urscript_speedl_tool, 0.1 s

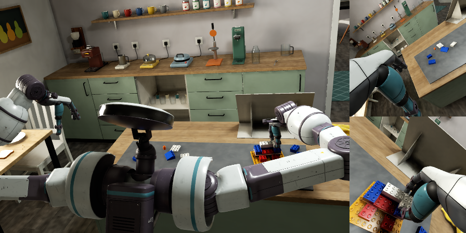R 415 874 1426, 2 100 1, 5 -1 100, 42, tips 21 27 153, 34 89 155, 9 89 154. L -559 567 1274, 0 100 0, -29 0 -96, 119, tips 21 14 152, 30 -130 154, 6 -130 154. Base. Camera 962, -5 42 90, 99 13 0

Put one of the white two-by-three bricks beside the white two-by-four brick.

speedl(in_tool([0.002, -0.001, 0.014, 0.00, 0.00, 0.00]), a=5) # right
rq_move(198) # right
set_thumb([0.000, 0.000, 0.000]) # right
set_index([0.000, 0.000, 0.000]) # right
set_middle([0.000, 0.000, 0.000]) # right
speedl(in_tool([0.000, 0.000, 0.000, 0.00, 0.00, 0.00]), a=5) # left
rq_move(0) # left
set_thumb([0.000, 0.000, 0.000]) # left
set_index([0.000, 0.000, 0.000]) # left
set_middle([0.000, 0.000, 0.000]) # left
set_base([0.000, 0.000, 0.00])
